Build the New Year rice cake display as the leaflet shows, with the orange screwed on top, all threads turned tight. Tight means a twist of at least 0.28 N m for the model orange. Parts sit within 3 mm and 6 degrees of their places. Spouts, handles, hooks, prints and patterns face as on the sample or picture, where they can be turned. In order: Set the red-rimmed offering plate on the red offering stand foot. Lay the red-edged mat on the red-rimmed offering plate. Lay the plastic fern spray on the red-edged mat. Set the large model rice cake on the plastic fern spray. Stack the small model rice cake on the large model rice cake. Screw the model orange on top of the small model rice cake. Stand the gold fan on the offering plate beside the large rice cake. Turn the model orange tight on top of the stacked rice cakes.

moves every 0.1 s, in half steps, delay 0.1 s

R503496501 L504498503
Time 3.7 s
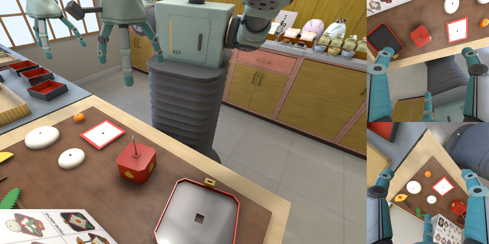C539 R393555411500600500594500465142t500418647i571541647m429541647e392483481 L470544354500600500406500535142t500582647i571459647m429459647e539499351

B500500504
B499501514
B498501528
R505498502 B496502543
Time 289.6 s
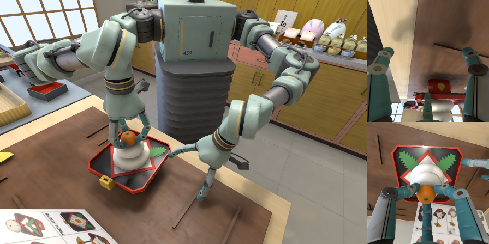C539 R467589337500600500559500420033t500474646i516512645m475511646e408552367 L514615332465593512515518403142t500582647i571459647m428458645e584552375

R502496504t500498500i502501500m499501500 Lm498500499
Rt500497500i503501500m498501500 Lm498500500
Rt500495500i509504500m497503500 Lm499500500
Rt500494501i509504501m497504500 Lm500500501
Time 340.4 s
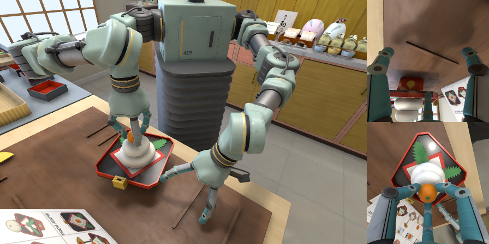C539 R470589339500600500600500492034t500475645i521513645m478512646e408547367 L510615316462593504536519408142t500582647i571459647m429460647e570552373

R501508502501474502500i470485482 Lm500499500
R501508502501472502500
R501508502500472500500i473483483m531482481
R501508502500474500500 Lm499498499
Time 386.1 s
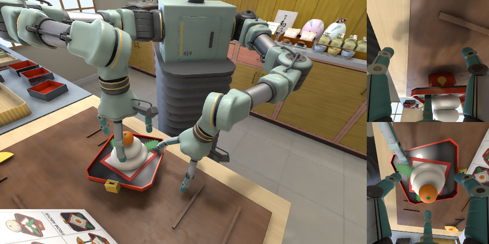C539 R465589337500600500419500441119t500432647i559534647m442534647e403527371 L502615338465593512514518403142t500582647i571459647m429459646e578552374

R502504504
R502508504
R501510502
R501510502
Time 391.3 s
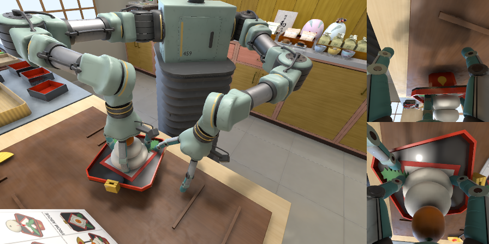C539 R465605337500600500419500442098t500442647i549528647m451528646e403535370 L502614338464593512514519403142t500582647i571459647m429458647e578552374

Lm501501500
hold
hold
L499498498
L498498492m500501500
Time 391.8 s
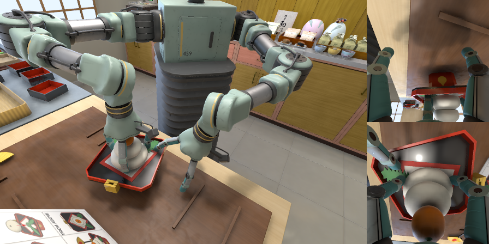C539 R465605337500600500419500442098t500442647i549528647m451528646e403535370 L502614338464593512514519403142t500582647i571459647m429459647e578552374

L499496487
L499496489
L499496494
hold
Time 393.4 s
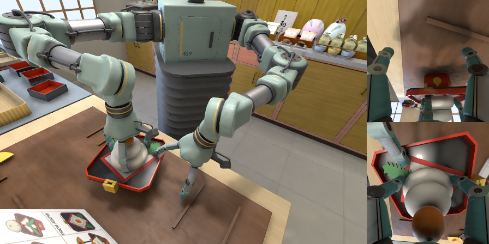C539 R465605336500600500419500442098t500443647i549528647m451529647e403535370 L502614332464593513514519403142t500582647i571459647m428459646e574551373

L502498490
L500498491
L502498495m502501501
hold
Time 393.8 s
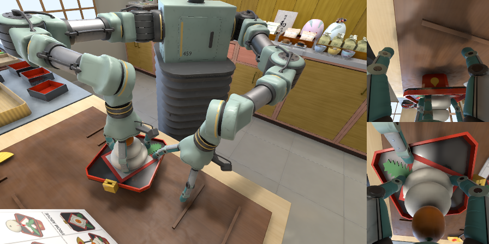C539 R465605337500600500419500442098t500443647i549528647m451529647e403535370 L502614330464593512514519403142t500582647i571459647m428459646e573551373

L503498501
Lm502502501
hold
hold
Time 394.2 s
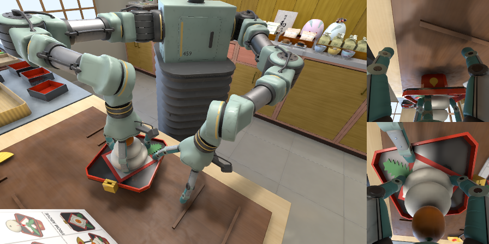C539 R465605337500600500419500442098t500443647i549528647m451529647e403535370 L502614330464593512514519403142t500582647i571459647m428459646e572551373

hold
R502496504 L502498499m503502501
L501498497
L501498493
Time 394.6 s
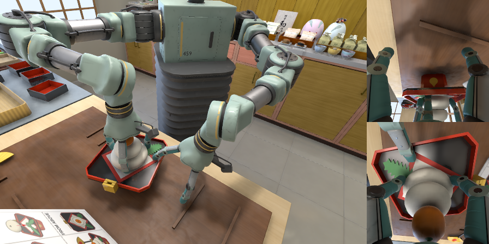C539 R465605337500600500419500442098t500443647i549528647m451529647e403535370 L502614329464593513514519403142t500582647i571459647m429459646e572551373

L501498493
Ri477489498 L500498491m502502501
L500496491
L500496491
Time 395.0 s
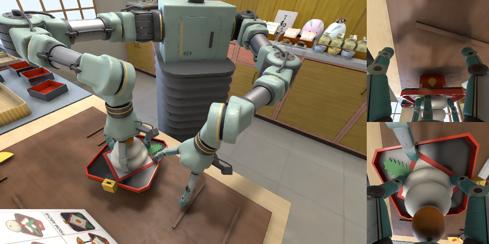C539 R465605337500600500419500442098t500443647i549528647m451529646e403535370 L502614328464592513514519403142t500582647i571459647m429459646e570551373

L501498493
hold
L500498500m502502502
hold
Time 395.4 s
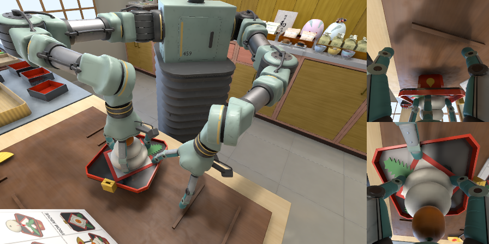C539 R465605337500600500419500442098t500443647i549528647m451529647e403535370 L502614326464593513514519403142t500582647i571459647m429459646e568551373

hold
hold
Lm502503501
hold
hold
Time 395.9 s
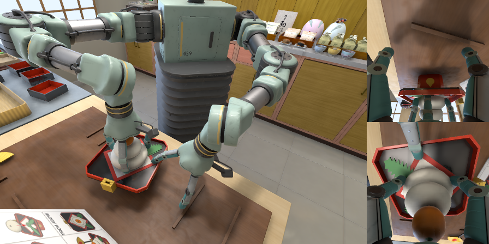C539 R465605337500600500419500442098t500443647i549528647m450529647e403535370 L502614326464592513514519403142t500582647i571459647m429459647e568551373

L501498502
L500498500m502502500
L500498496
L499498494
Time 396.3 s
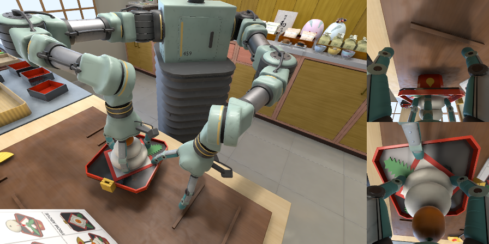C539 R465605337500600500419500442098t500443647i549528647m450529647e403535370 L501614326464592513514519403142t500582647i571459647m429459647e567551373

L498498492
L498496492
L498496490m501502501
L497496493
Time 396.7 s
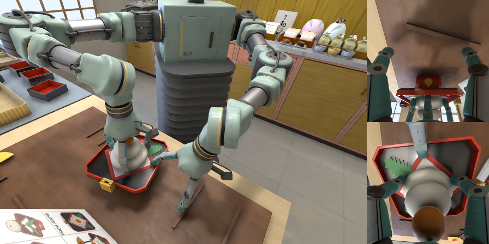C539 R465605337500600500419500442098t500443647i549528647m450529647e403535370 L501614324464593513514519403142t500582647i571459647m430459646e565551373

L497498493
Lm501502501
hold
hold
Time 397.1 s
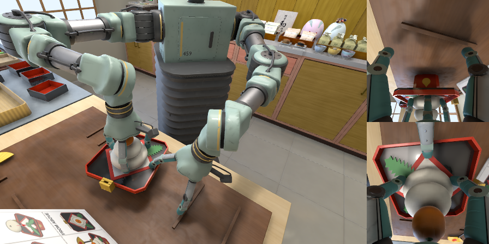C539 R465605337500600500419500442098t500443647i549528647m450529647e403535370 L500614322464593513514519403142t500582647i571459647m429459647e561551373

Ri478488498m523488498
hold
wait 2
R502494504 L503492505m501501501
L503488507
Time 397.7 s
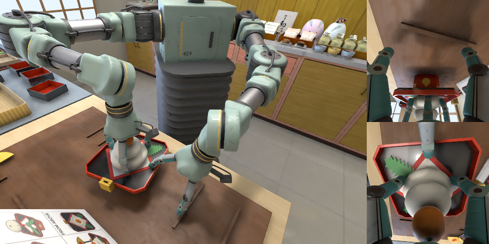C539 R465605337500600500419500442098t500443647i549528647m450529647e403535370 L500614322464593513514519403142t500582647i571459647m429460647e561551373

L507486515
L509488524
L511492533m499499499
L511496537
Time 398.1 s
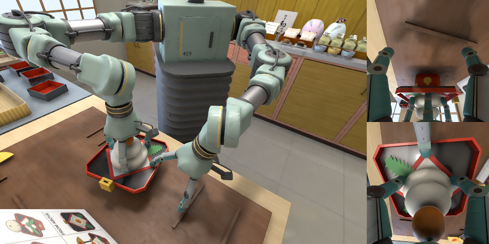C539 R465604337500600500419500442098t500443647i549528647m451529647e403535370 L501613324465593512514518403142t500582647i571459647m430460647e564550373

L509500533
L507504525
R501494502 L503506516
L502506510
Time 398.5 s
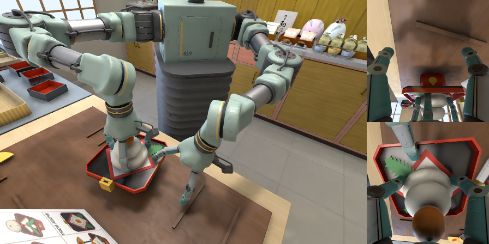C539 R465604337500600500419500442098t500443647i549528647m451529647e403535370 L502613328465593512514518403142t500582647i571459647m429459646e570550373

hold
hold
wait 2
L501498502
hold
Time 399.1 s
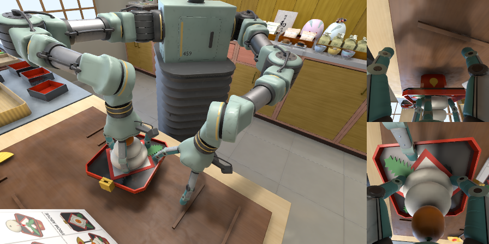C539 R465604337500600500419500442098t500443647i549528647m451529647e403535370 L502614329465593512514518403142t500582647i571459647m429459646e571551373

L499498498
L500496496
L499496494
L500496491
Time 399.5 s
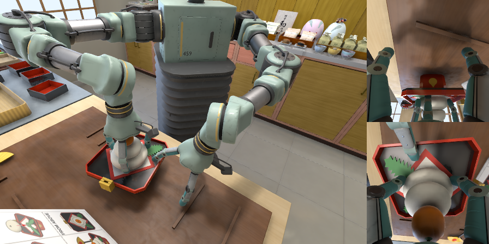C539 R465604337500600500419500442098t500443647i549528647m451529647e403535370 L502614328464593513514519403142t500582647i571459647m429459646e570551373

L500496491
L500496491
L499496494
L500496496
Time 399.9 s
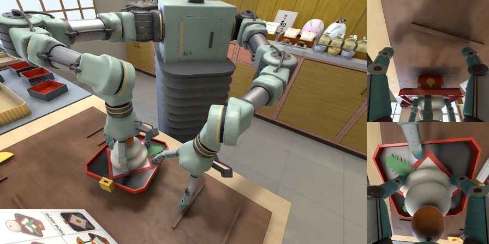C539 R465604337500600500419500442098t500443647i549528647m451529647e403535370 L502614326464593512514519403142t500582647i571459647m429459646e568551373

hold
hold
hold
L501498502
L500498500
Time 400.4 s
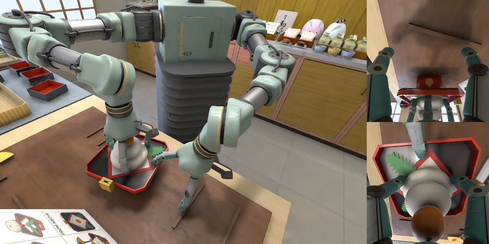C539 R465604337500600500419500442098t500443647i549528647m451529647e403535370 L501614325465593512514519403142t500582647i571459647m429459646e566551373

L499498498
L499496498
hold
L501496502
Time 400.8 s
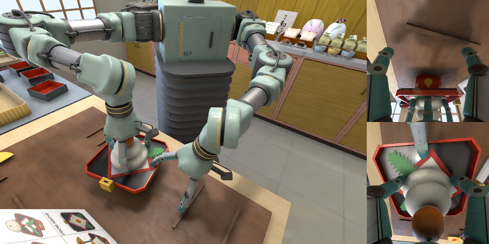C539 R465604337500600500419500442098t500443647i549528647m451529647e403535370 L501614324464593513514519403142t500582647i571459647m429459646e564551373

hold
hold
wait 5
Rt500508500i489494500m512494500 L503498507
R503496503t500499500i500500501m500500501
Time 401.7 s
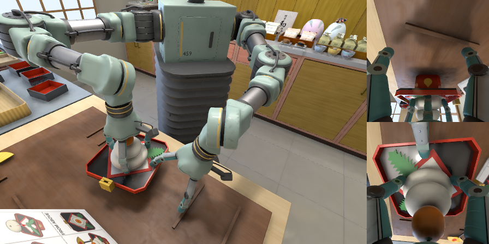C539 R465604337500600500419500442098t500443647i549528647m451529647e403535370 L501614323464593512514519403142t500582647i571459647m429459646e564551373

R503498503t500498500i501501500m499501500
Rt500497500i502501500m498501500 L503498505
R501496502t500497500i503501500m497501500
R501490502t500496500i504502500m496502500
R501480502m497501500
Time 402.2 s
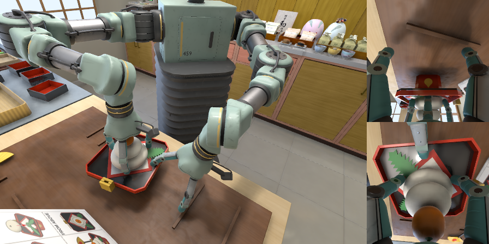C539 R465604337500600500419500442104t500440647i552530647m448531647e403535370 L501615324464593512514519403142t500582647i571459647m429459646e564551373

R502468504m499501500
R502460504
R502456504
R502464504
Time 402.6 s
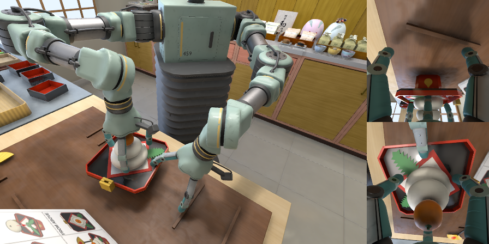C539 R465601337500600500419500442110t500437647i555531647m445532647e403533370 L501615324464593512514519403142t500582647i571459647m429459646e564551373

hold
hold
hold
hold
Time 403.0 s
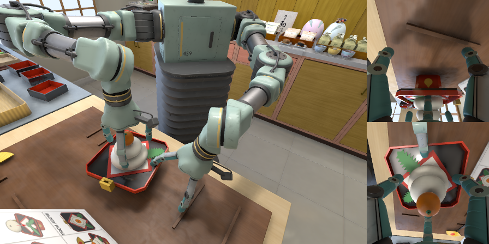C539 R465597337500600500419500442110t500437647i555531647m445532647e403531370 L501615324464593512514519403142t500582647i571459647m429459646e564551373

R501482502498488501500t500506500i497498500m503498500
R501468502498474501500
R501458502498452501500i497498500m503498500
R501460502501434502500i497498500m503498500
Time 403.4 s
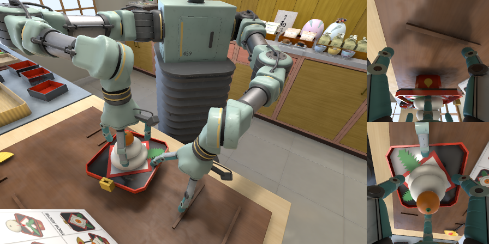C539 R465595336500600499422500438105t500441647i553530647m447531647e403530371 L501615324464593512514519403142t500582647i571459647m429459646e564551373

R503468501501418502500i496498500m503498500
R503476501501408502500t500501500m503498500
R502484504500404500500t500502500i496498500m504498500
R501490502500402500500t500503500i496498500m504498500
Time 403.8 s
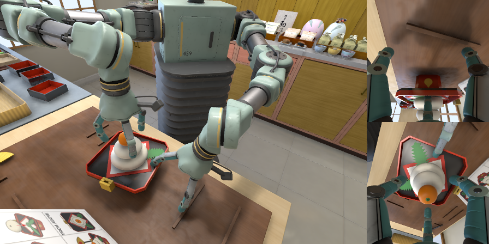C539 R465590336500600500453500412098t500443647i549528647m451529647e404525371 L501615324464593512514519403142t500582647i571459647m429459646e564551373

R502494504500404500500t500503500i496498500m504498500
R501496502501410502500t500503500i496498500m504498500
R501498502501420502500t500503500i496498500m504497500
R501498502501432502500i496498500m504497500
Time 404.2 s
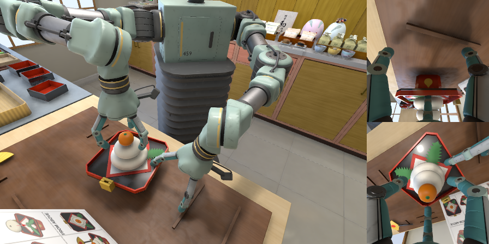C539 R465589336500600500505500400089t500446647i545526647m455526647e404523371 L501615324464593512514519403142t500582647i571459647m429459646e564551373

R502498504500446500500t500503500i496498500m504497500
R502496504500462500500t500505500i496498500m504498500
R502496504500478500500i496498500m504498500
Rt500505500i496497500m504498500
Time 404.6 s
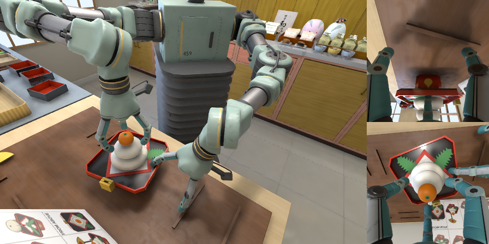C539 R465589336500600500538500407080t500450647i541524647m459523647e404522371 L501615324464593512514519403142t500582647i571459647m429459646e564551373

Rt500505500i496497500m505497500
Rt500505500i495497500
Rt500505500i495497500m505497500
Rt500505500i495497500m505497500
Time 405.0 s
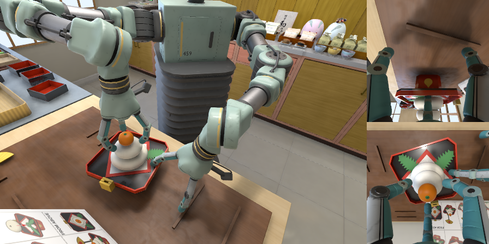C539 R465589336500600500542500409069t500456647i536521647m464521647e404522371 L501615324464593512514519403142t500582647i571459647m429459646e564551373

Rt500505500i495497500m505497500
Rt500505500i495497500m505497500
Rt500505500i495497500m505497500
Rt500505500i495497500m505497500
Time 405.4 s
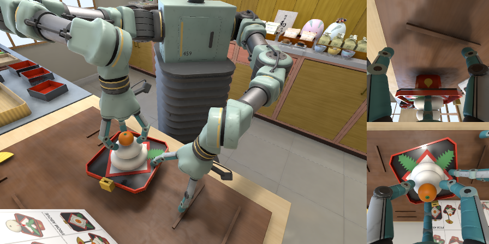C539 R465589336500600500541500409056t500462647i530517647m470517647e404522371 L501615324464593512514519403142t500582647i571459647m429459646e564551373

Rt500505500i495497500m505497500
Rt500505500i495497500m505497500
Rt500505500i495497500m505497500
Rt500505500i495497500m505497500
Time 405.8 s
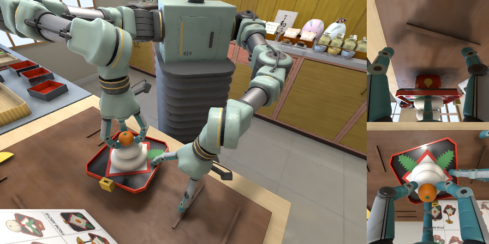C539 R465589336500600500541500409043t500468647i524514647m475514647e404522371 L501615324464593512514519403142t500582647i571459647m429459646e564551373

Rt500505500i499499500m501500500
Rt500503500i499500499
Rt500513495i481490491m519489491
Rt500525487i466481478m534480478
Rt500534479i458476465m543475464 L502494504
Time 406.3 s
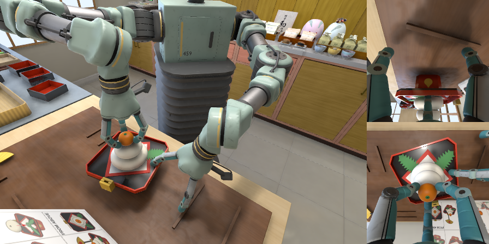C539 R465589336500600500541500409036t500473647i522513647m477513647e404522371 L501615324464593512514519403142t500582647i571459647m429459646e564551373

Rt500533480m542476465 L500488504
L495484498
R502498504i459477466 L489484490
Rt500532481 L485490483
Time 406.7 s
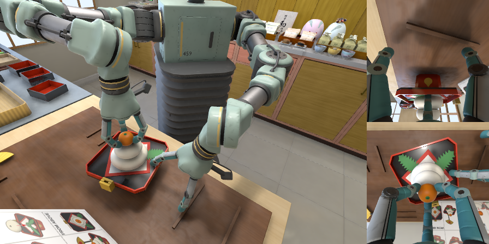C539 R465589336500600500541500409033t500475646i521512646m479512646e404522371 L501614324464593512514519403142t500582647i571459647m429459646e564550373

R501500502 L482498480
R503502501 L484506485
L490512493
R503504501 L498512501
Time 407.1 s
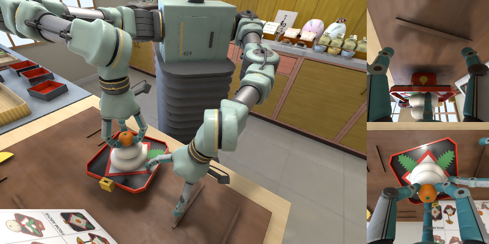C539 R465589336500600500541500409033t500475646i521512646m479512646e404522372 L498613320464593513514519403142t500582647i571459647m429459646e554550374

L504506505
L507502510
L509500514
L508500516m502500501
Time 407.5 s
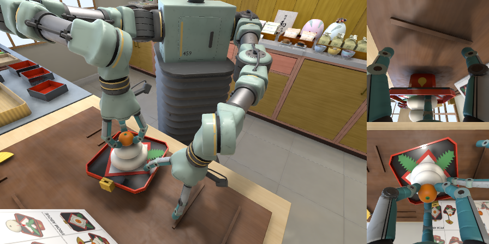C539 R465589336500600500541500409033t500475646i521512646m479512646e404522371 L497615319464593513514519403142t500582647i571459647m427459646e552551374

L510498517
L509498520m504500502
L511498519m505500502
L508498518
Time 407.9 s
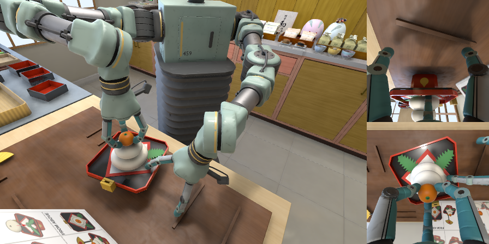C539 R465589336500600500541500409033t500475646i521512646m479512646e404522371 L499615321464593512515519403142t500582647i571459647m426459645e558551374

Ri458478466m542477466 L508498516m506500502
L506498513
Lm507500502
hold
